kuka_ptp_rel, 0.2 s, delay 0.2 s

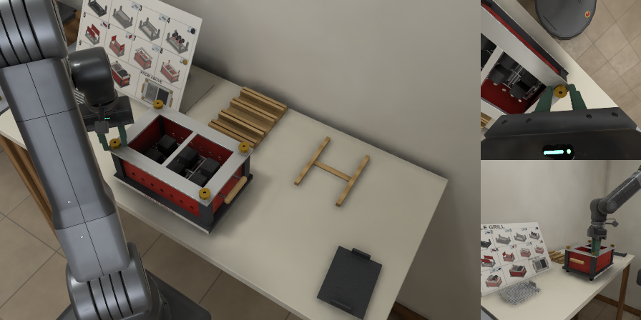R joints -54 28 103 0 49 4, 347 283 156, 0 0 -100, -76 65 0, 33. Torso joints 533. Base. Camera -95 -343 984, 53 33 -78, 55 -84 2

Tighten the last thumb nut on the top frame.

PTP_REL {A1 -0.01, A2 0.01, A3 -0.13, A4 -0.07, A5 0.10, A6 -22.85}
